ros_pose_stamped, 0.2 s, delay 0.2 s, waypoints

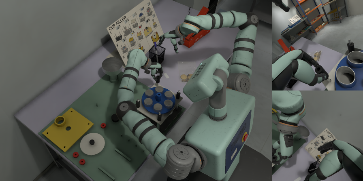R 475 -240 1096, 0 0 -100, 100 0 0, 81, tips 13 -10 103, 18 89 104, 3 90 105. L 470 -155 945, -25 6 -97, 26 97 -1, 6, tips 14 -27 104, 14 -53 105, 5 -38 53. Base. Camera -29 643 1993, 40 -49 -78, -78 -62 -1
right_pose: {position: {x: 0.4750, y: -0.2399, z: 1.0956}, orientation: {x: -0.707, y: -0.707, z: 0.000, w: 0.001}}
right_gripper: {position: 0.0806}
right_thumb: {thumb_x: 0.0126, thumb_y: -0.0103, thumb_z: 0.1033}
right_index: {index_x: 0.0178, index_y: 0.0890, index_z: 0.1043}
right_middle: {middle_x: 0.0034, middle_y: 0.0896, middle_z: 0.1053}
left_pose: {position: {x: 0.4704, y: -0.1545, z: 0.9446}, orientation: {x: -0.129, y: -0.983, z: -0.014, w: 0.128}}
left_gripper: {position: 0.0062}
left_thumb: {thumb_x: 0.0139, thumb_y: -0.0270, thumb_z: 0.1041}
left_index: {index_x: 0.0136, index_y: -0.0535, index_z: 0.1050}
left_middle: {middle_x: 0.0052, middle_y: -0.0382, middle_z: 0.0528}
base: {forward: 0.0000, left: 0.0000, turn_left: 0.000}

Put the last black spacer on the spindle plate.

right_pose: {position: {x: 0.4750, y: -0.2399, z: 1.0956}, orientation: {x: -0.707, y: -0.707, z: 0.000, w: 0.000}}
left_pose: {position: {x: 0.4711, y: -0.1548, z: 0.9348}, orientation: {x: -0.130, y: -0.983, z: -0.021, w: 0.131}}
left_gripper: {position: 0.0000}
left_thumb: {thumb_x: 0.0138, thumb_y: -0.0358, thumb_z: 0.1020}
left_index: {index_x: 0.0146, index_y: -0.0451, index_z: 0.1026}
left_middle: {middle_x: 0.0052, middle_y: -0.0377, middle_z: 0.0532}
base: {forward: -0.0004, left: 0.0000, turn_left: 0.000}
